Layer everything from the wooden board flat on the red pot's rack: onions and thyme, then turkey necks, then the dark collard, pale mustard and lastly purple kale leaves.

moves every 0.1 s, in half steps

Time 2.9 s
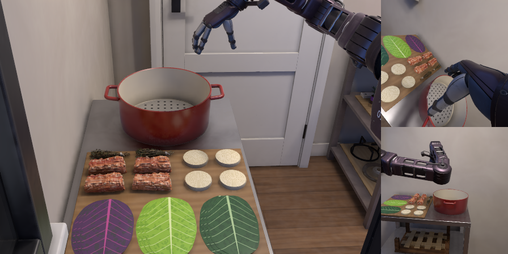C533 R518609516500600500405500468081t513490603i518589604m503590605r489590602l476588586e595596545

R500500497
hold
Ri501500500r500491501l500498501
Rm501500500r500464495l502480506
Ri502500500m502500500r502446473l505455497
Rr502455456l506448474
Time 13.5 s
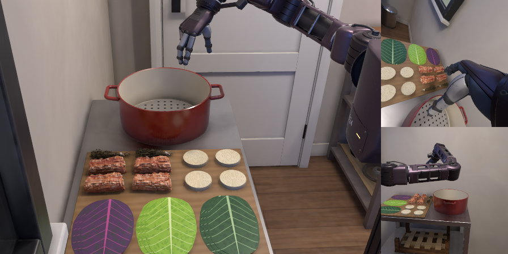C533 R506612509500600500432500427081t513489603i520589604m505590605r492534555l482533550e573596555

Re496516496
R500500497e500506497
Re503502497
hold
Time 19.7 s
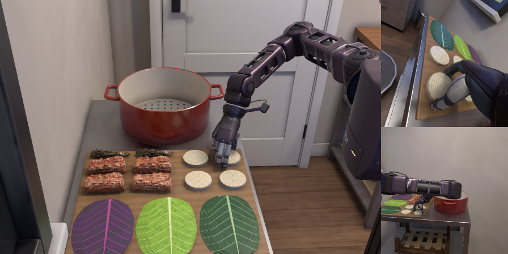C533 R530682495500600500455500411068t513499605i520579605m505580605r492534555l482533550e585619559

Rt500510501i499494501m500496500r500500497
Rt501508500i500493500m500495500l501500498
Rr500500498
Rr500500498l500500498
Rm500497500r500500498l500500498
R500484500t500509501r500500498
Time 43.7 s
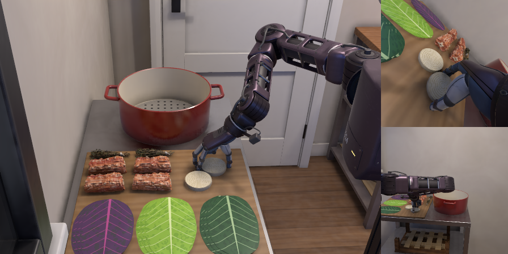C533 R519682485500600500400500494069t512499604i520580606m505581605r492534556l482533551e562618548

Rt500505500i500493499m500488500
Rt501504501i500504500m500501500l500500499
Rt501509501i500502501m500499500r500500498l501500498
Rt500512501
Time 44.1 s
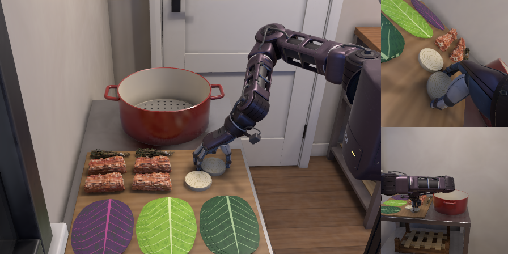C533 R519682485500600500400500494067t513502605i520582606m505581605r492534555l482533549e562618548

Ri500497501m500495500r500500497l501500498
Rt499508500m500493500l501500498
Rr500500498
Rr500500498l500500498
Rr500500498l500500498
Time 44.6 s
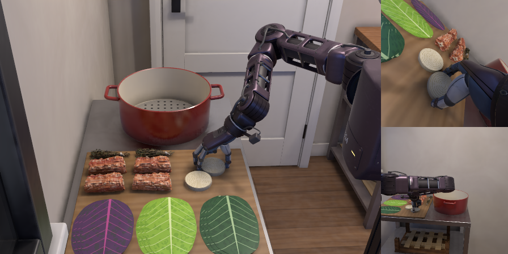C533 R519682485500600500400500494066t512503605i520581606m505581605r492533552l483533547e562618548

R501484499
R500458500r500500498l500500498
R499426501e510456510
R497402503
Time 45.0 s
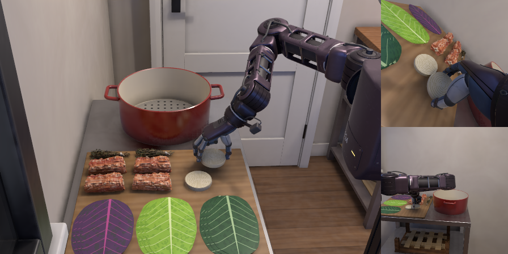C533 R519675485500600500400500494065t512503605i520581606m505581605r492533550l482533545e563614549

R492392514r500501498l500501499
R485392530
R476406552
R465422572
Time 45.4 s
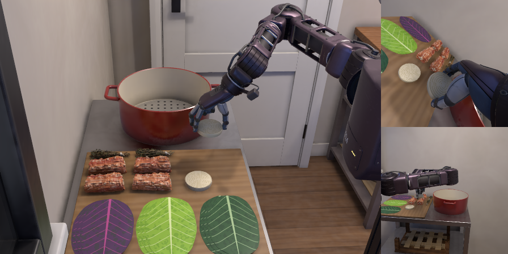C533 R515653493500600500400500494065t512503605i520581606m505581605r492534548l482534544e570604553

R457446586
R452468595500502500500r499501499l500501499
R451488599e539502514
R451500602
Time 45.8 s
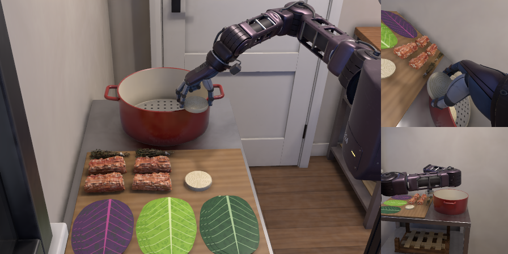C533 R505647512500600499400500494065t512503605i520581606m505581605r491535547l482535543e580603557

R451506602
R452508601
R451510602
R450510603
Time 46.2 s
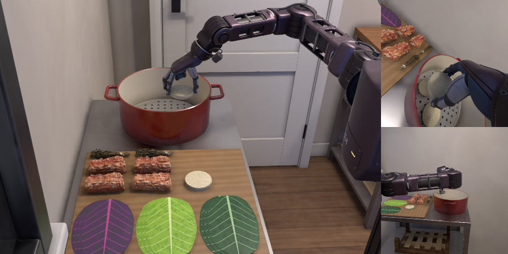C533 R495649533500600499400500494065t512503605i520581606m505581605r491535547l482535543e582605558

R451510602
R452510601
R452516598e460498484
R451524596503500500500e447504478
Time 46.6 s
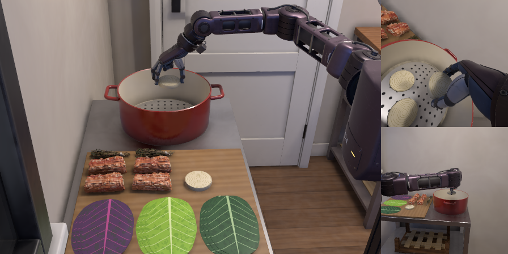C533 R485652553500600499400500494065t512503605i520581606m505581605r491535547l482535543e576606556

R453540591
R460562578
R472584556
R488600527
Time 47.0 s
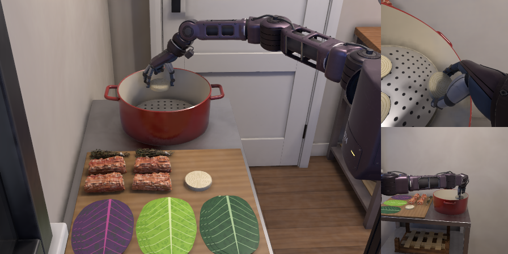C533 R478665568501600499400501494065t512503605i520581606m505581605r491535547l482535543e564612550

R497596506
R503578497
R501554496
R501538496
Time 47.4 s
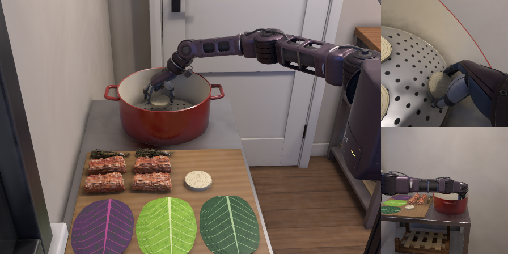C533 R478680568500600500400500494065t512503605i520581606m505581605r491535547l482535543e561620547

R501522496t500504500i500499500m500497500r500501500
R503510497t499500500i500499500m500499500r500500499
Rt500498500i500502500m500502500r500499500
Rt500496500i500504499m500505500r500499500
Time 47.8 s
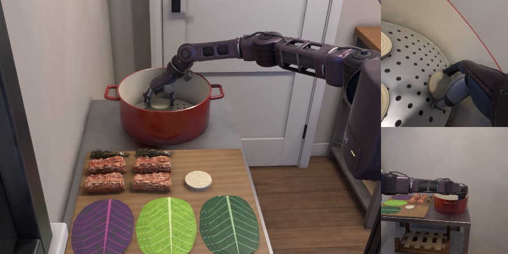C533 R478682568500600500400500494069t512501605i520582606m505582605r491535547l482535543e560622546

Ri500504499m500504500
Rt500495500i500501500m500502500r500500501l500500501
Rt500496500i500499500r500500503l500499503
Rr500501505
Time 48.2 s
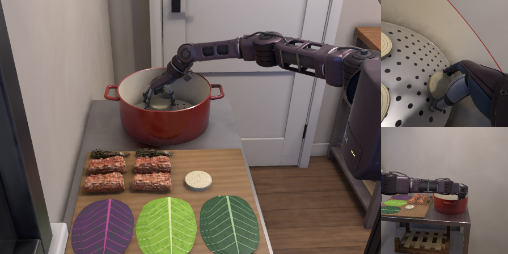C533 R478682568500600500400500494076t512495605i520584606m505585605r491534549l481534544e560622546

Rt501498500i500499500r500499505l501498504
Ri500501500l500500503
Rr500499503
Rl500500501
Rr500500502l500500501
hold
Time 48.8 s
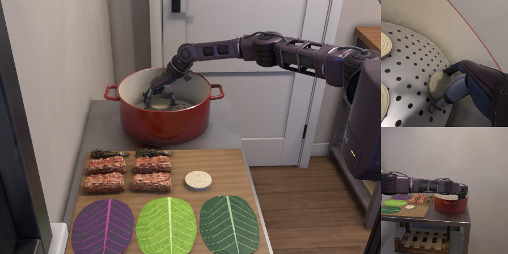C533 R478682568500600500400500494078t513494605i520584606m505585605r491533555l481534549e560622546

Rl501500501
R503498497
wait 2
R503468497l500499501
R503436497500502500500
R504404493e523442519
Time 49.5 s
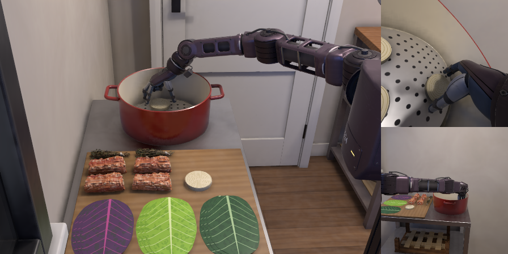C533 R478677568501600500400501495078t513494605i520584606m505585605r492533555l482533550e562619548

R507392484500504500500
R512388467500506500500
R517396450500508500500t500496498i500505498m500505500
R523412429500508500500
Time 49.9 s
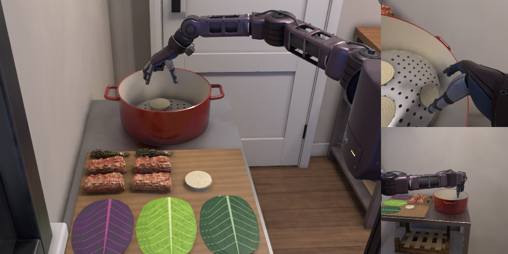C533 R480656563500600500400500498079t513493604i520585606m505586605r492533555l482533550e568607552

R528432409500510500500t500496499
R533458394500510500500
R535478387499510499500
R535494384497510500500e513486504
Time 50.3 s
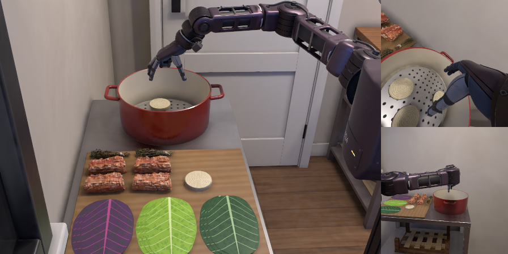C533 R486646544500600501400500505081t513489603i520589604m505590605r492533555l482533550e575603555

R535502384497510500500
R536506383499510499500
R536506383499510499500
R535506384499508499500
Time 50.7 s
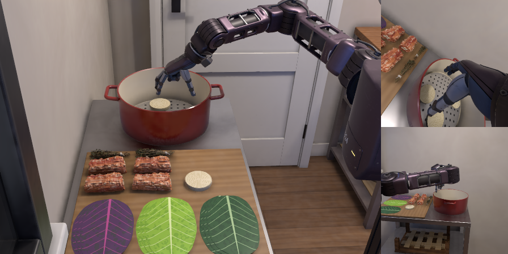C533 R493647521500600500401500512081t513489603i520589604m505590605r492533555l482533550e573601554

R534506381499508499500e460482476
R536506383499510499500
R536506383500510500500e442472459
R535512384500510500500e435456444
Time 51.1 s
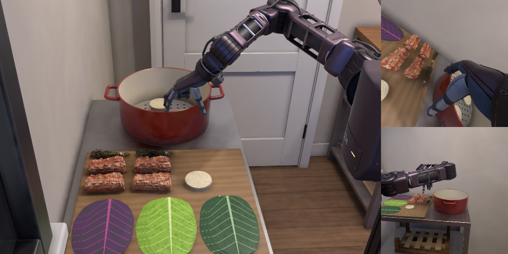C533 R500648498500600500402500518081t513489603i520589604m505590605r492533555l482533550e564597548

R533520386500510500500e430442429
R533536391499510499500e428442413
R531552400499510499500e428452402
R524574421499508499500e433482410
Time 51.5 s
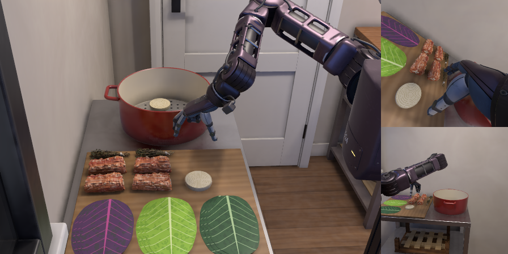C533 R506655477500600500403500525081t513489603i520589604m505590605r492533555l482533550e549586531

R518588443500508500500e440524430
R510580469e458544457
R505564486e472546477
R503534497e490522496
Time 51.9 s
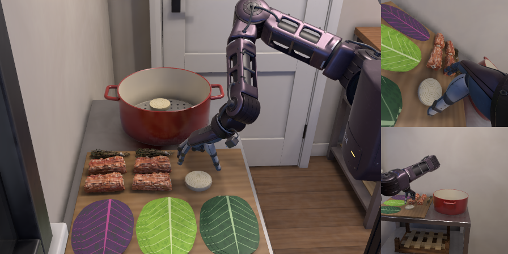C533 R508671470501600500404500528081t513489603i520589604m505590605r492533555l482533550e540592520

hold
hold
hold
R501500499
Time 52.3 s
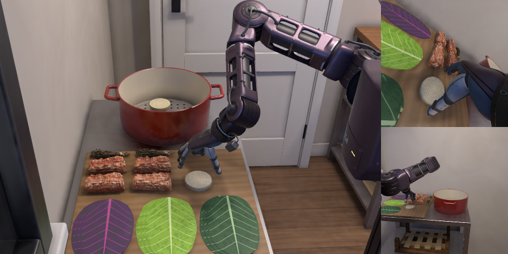C533 R509672470501600500404500528081t513489603i520589604m505590605r492533555l482533550e540593520

R500512497
R500532497499502501500
R500546497
R500548497
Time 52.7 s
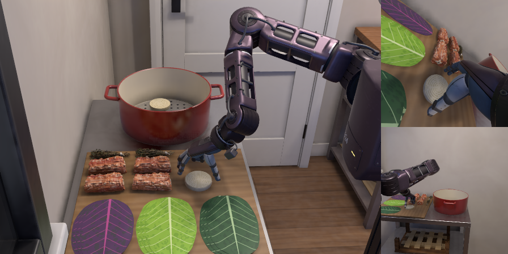C533 R508677469500600499404500529081t513489603i520589604m505590605r492533555l482533550e538597520

R501536499
hold
R501502499
hold
Rt500512501i500483501m500488500
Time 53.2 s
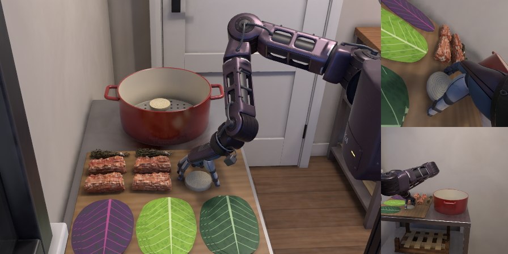C533 R508682469500600499404500529081t513489603i520589604m505590605r492533555l482533550e537601519

hold
Rt500513501m500488500
Rt500502500i499500500m500501500
Rt500506501i499498501m500501500l500500499
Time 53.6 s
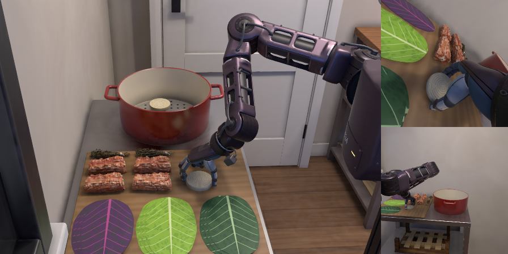C533 R508682469500600499404500529068t513498604i521577605m505579605r492533555l482533550e537601519

Rt500510502i499495501m500499500r500500497l501500498
Rt500509502m500497500
Rt501509501i500492500m500495500l501500498
Rr500500498l501500498
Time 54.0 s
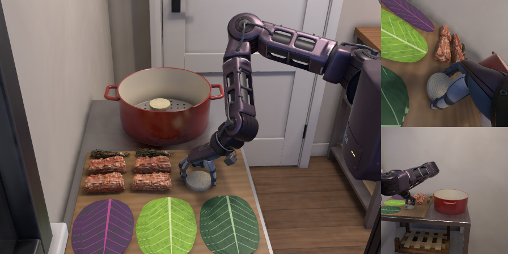C533 R508682469500600499404500529066t513499605i520577605m505578605r492533552l483533547e537601519

Rr500500498
Rm500497500r500500498l500500498
hold
Rt501510501m500498500r500500498l500500498
R501500499
R501502499
Rr500501498l500501499
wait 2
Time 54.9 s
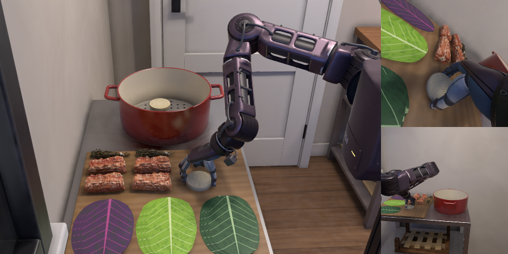C533 R508682469500600499404500529065t513499605i520576605m506578605r492534548l482534544e537601519

R501472499e504474498
R500442500500502500500
R497408503501504501500e522430509
R496394507500506500500e531408505
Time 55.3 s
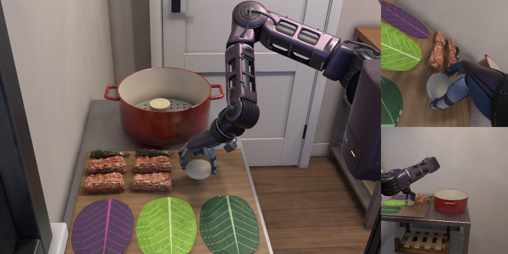C533 R508670470500600500405500531065t513500605i520576605m506578605r492534548l482534544e539593520

R488390522500510500500e543406513
R480396539501512499500e550424528
R467414562501514499500e552454544
R457434578500516500500e548476548
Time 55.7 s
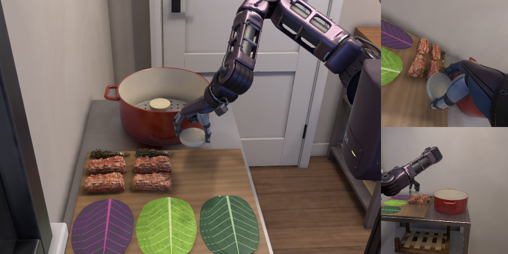C533 R503651480500600499408500539065t513500605i520576605m506578605r492534548l482534544e549578525

R449460589500516500500
R446480595501516501500t502509501r500501499l500501499
R445496599501516501500
R447504598501516501500
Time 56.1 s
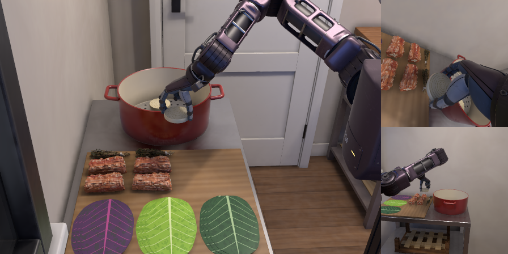C533 R492647499500600499413500549065t514500605i520576605m506578605r492535547l482535543e555580534

R445508599501514501500
R445508599501514501500t500509500r499501500e506538525
R445508599501516501500e502548524
R445508602501516501500e496546516
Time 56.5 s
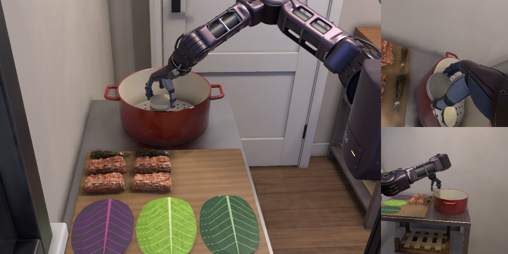C533 R481649519500600499418500557065t514500605i520576605m506578605r491535547l482535543e557587539

R445510599501516501500
R445512599501514501500e482542499
R446520595501514501500
R448532594501516501500
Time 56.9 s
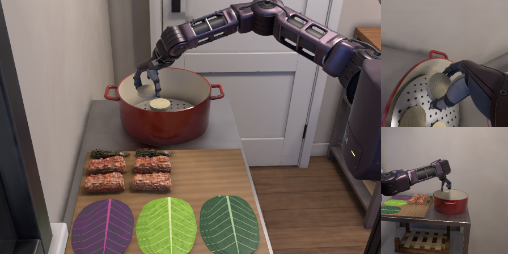C533 R470653539500600499424501565065t513500605i520576605m506578605r491535547l482535543e554595540

R453550582501516501500
R462570566501514501500
R477590539501510501500
R489600514501506501500
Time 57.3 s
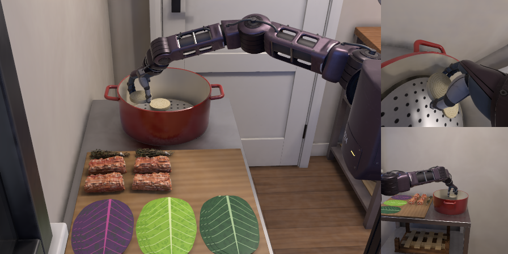C533 R463668551501600499430501572065t513500605i520576605m506578605r491535547l482535543e546606534

R499588499501504501500
R501568496
R501546496
R501532496t500506501i499495501
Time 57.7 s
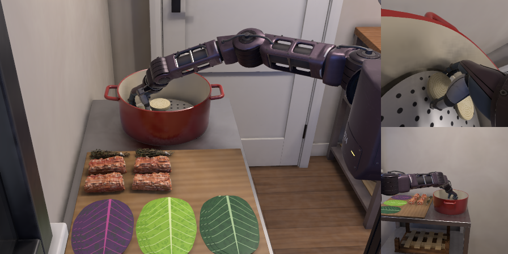C533 R463680551500600500431500573065t513500605i520576605m506578605r491535547l482535543e544615531

R501516496t500502500i500498500m500499500
Rt500499500i500501500m500501500
Rt500497500i500503500m500504500
Rt500495500i500505500m500506500
Rt500495500i500508500m500507500r500500503l500500502
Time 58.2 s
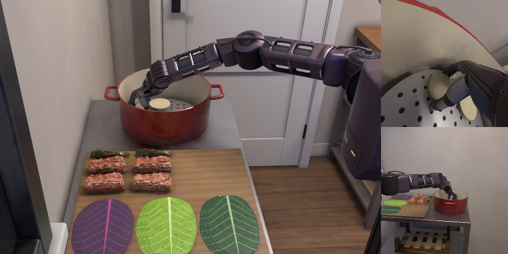C533 R463682551500600500431500573072t513496604i520580605m506581605r491535547l482535543e544617530

R501498499t500498500i500505500m500506500r500499503l500499503
Rm500504500r500499506l501498505
Rm500501500l500499503
Rm500499500l500500503
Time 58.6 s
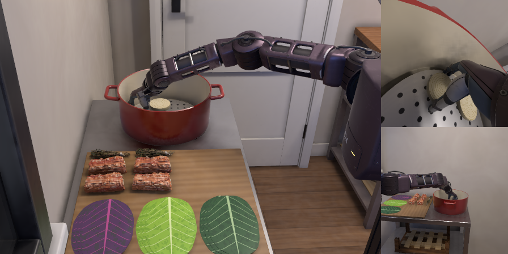C533 R462682551500600500431500573079t513494604i520585605m506587605r491534553l482533547e543617530

Rr500500502l500500502
Rt499500500
Rm500499500
Rr500500501l501500501
R503484497500502500500e500484500
R503458497
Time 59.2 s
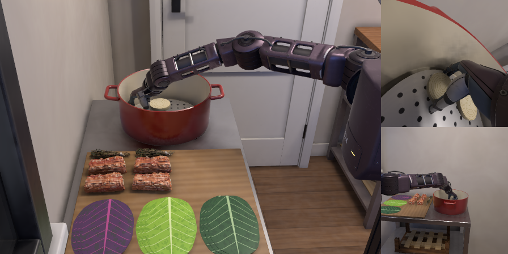C533 R463682551500600500432500573079t512494604i520585605m506585605r491534555l482533550e543616530

R504430487500506500500
R509410476500508500500
R514406456500512500500t500512500i499488500m500488500
R519408439500514500500
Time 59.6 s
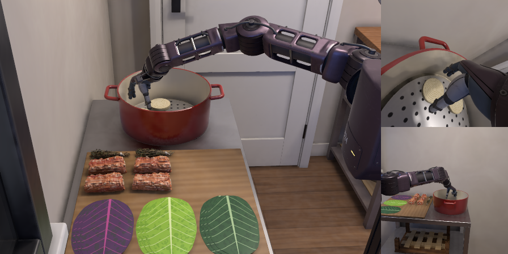C533 R464666547500600500435500576074t512496605i520582606m506583605r491534555l482533550e546605533

R522420421500516500500i500489500m500488500e507440496
R524432413500516500500t500509500i500491500m500490500e501444487
R527446404500516500500t500504500i500495500m500495500e495452479
R529454399499516499500t500505500i500496500m500495500e492452471
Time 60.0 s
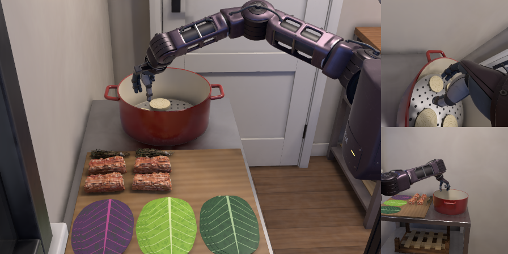C533 R467654533499600500443499582049t512508605i520570606m505570605r491534555l482533550e546594531

R531468394499518499500t500499500i500500499m500499500e486444454
R529480393500518497500t500504500i500498500m500497500e480440437
R529506396501520499500t500503500m500499500e474458432
R527538407500518500500i500498500m500498499e471486437
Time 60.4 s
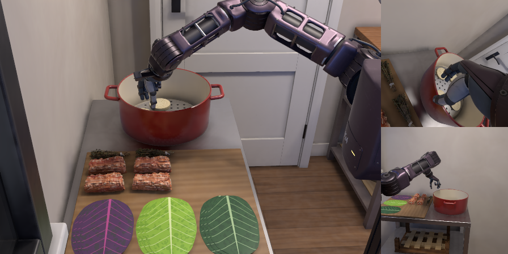C533 R474649511500600500455500589042t513512605i520567605m505566605r491534555l482533550e543584520

R522570430500516500500t500499500i501500500m500499500e468510443
R514590456499512499500t500500499i500499500m500501500e469530454
R508588477499508499500i500500501m500501500e475538471
R504570490t500501500i499500500
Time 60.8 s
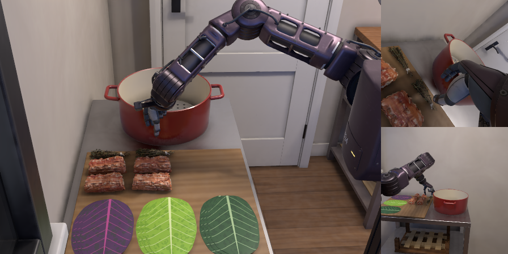C533 R477662501500600500463500593041t513512604i520566605m505566605r491534555l482533550e537588511

R503544497500502500500
R503520497
hold
Ri501500500
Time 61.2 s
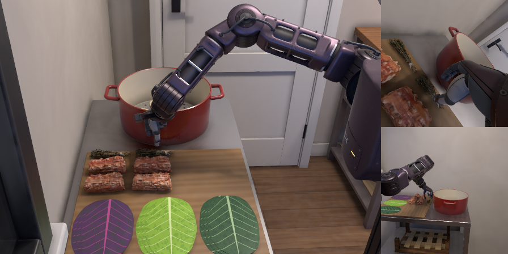C533 R477670500500600500464500593041t513513605i519566605m505566605r491534555l482533550e535592510

hold
R501500499
R501508499499496504500
R504518498496492510500
R506534497495490511500e504520523
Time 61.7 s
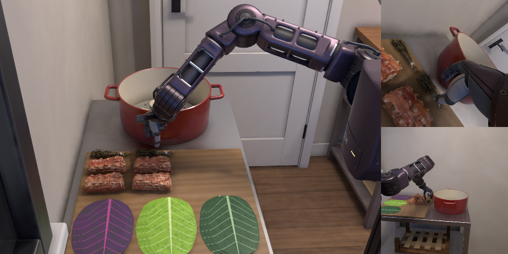C533 R477672500497600499461500592041t513513605i520566605m505566605r491534555l482533550e536592511

R506544497496490510500e504532525
R503546497499494507500e499538516
R501536499
R503520497
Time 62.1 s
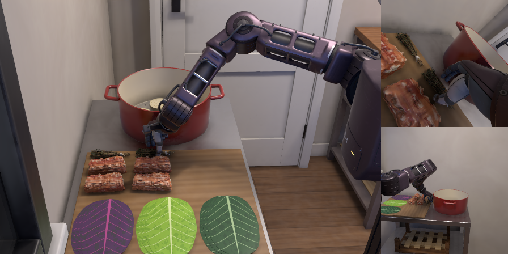C533 R477680500492600497457500590041t513513605i520566605m505566605r491534555l482533550e535599514

R503508497
hold
Rt500506500i500494500m500494500
Rt500512500i500488500m500488500
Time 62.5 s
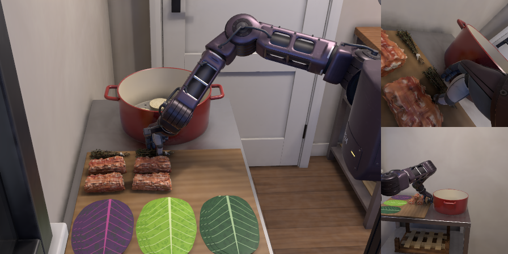C533 R477682500492600497457500591039t513514605i520565605m505565605r491534555l482533550e535600514

Rt500512500i500488500
Rt500503500i500497500m500497500
Rt500506498i499497499m500498499r500500499l500500499
Rr500500497l500500498
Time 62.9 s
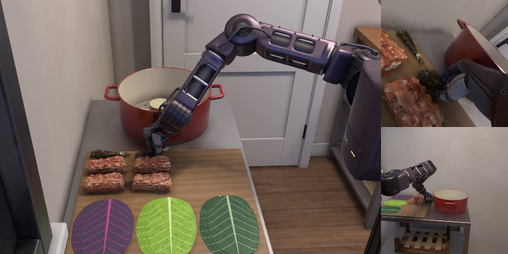C533 R477682500492600497457500591022t512522605i520556605m505557605r491534555l482533550e535600514

Rt501506498i499496499m500497499
Rl501500498
Rr500500498l501500498
Rt500504500r500500498
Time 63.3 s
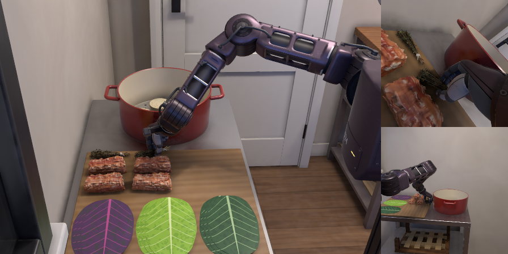C533 R477682500492600497457500591019t513524604i520556605m506556604r491534552l482533547e535600514

Rr500500498l500501498
hold
R501482499500498500500
R501452499
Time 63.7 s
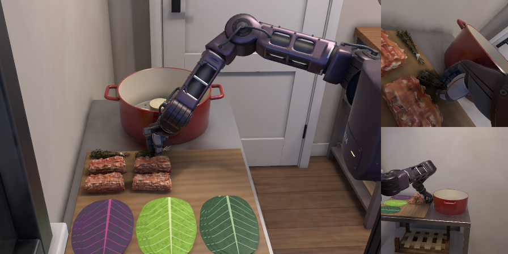C533 R477681500492600497457500590019t512523605i520555605m506555604r491534550l482534545e535599514

R501418499500496500500t501506499r500501499
R501394499e525434515
R501382499500496500500e529428513
R501378499500496500500e532432513
